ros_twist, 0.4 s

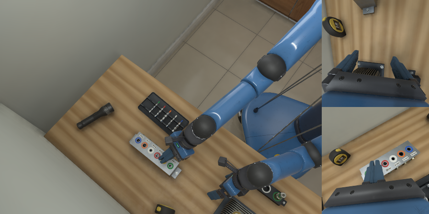R 743 204 95, 65 27 -71, 38 -92 0, 3. L 550 325 79, 39 2 -92, -77 -54 -34, 94. Camera 732 419 1207, 0 -35 -94, -99 10 -4

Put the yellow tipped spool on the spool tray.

right_twist: {linear: {x: -0.002, y: 0.000, z: 0.106}, angular: {x: 0.00, y: 0.00, z: 0.00}}
right_gripper: {position: 0.000}
left_twist: {linear: {x: 0.000, y: 0.000, z: 0.000}, angular: {x: 0.00, y: 0.00, z: 0.00}}
left_gripper: {position: 0.094}
